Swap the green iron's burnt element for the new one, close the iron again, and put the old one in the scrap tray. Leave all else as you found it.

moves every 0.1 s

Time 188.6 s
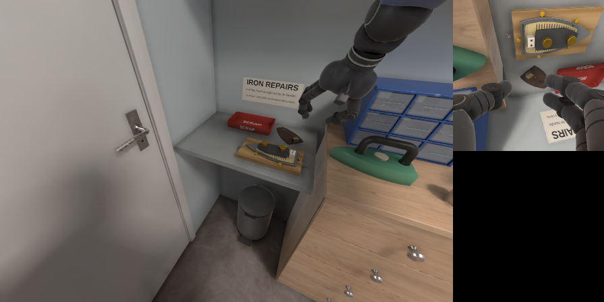C538 R572557366504588547411482541045t500465676i515533678m485533678e650464261

R541488476498465476500e521505460
R540491477496466477500e519507464
R539493478494467479500e519510467
R537494478493467480500e519513468
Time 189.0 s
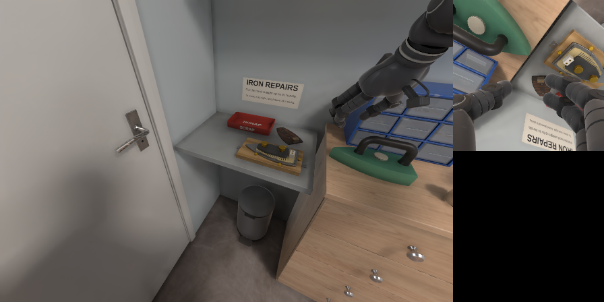C538 R590554356509588546402515490045t500465676i515533678m485533678e659467244

R537496479493468482500e520516468
R537497480495468484500e524523466
R537499481496467486500e527529464
R537502481498467487500e530537461
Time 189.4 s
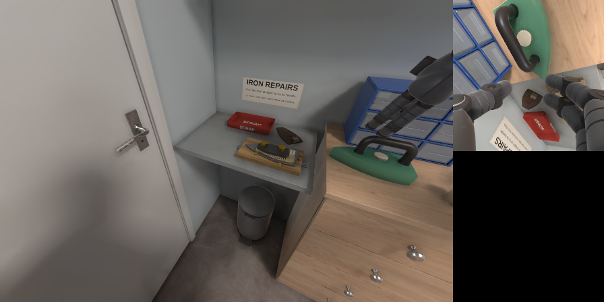C538 R607553348506589545424533444045t500465676i515533678m485533678e669477229

R537504482502467488500e533547457
R533507485504470489500e532553461
R525510491504477492500e527552476
R515510497503485494500e520542488
